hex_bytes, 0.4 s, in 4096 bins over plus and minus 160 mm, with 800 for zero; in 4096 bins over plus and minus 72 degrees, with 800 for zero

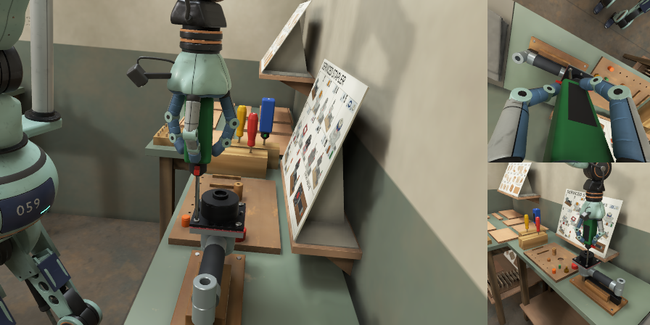R -55 201 548, 1 100 -1, 12 0 99, 37, tips 0 -22 145, 28 11 145, -23 16 145. Base. Camera 466, 3 37 93, 100 -8 0

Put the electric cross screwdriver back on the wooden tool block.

8087FE7D77FF7FB69FD7F80D8037FF8008008007DC808828800800800
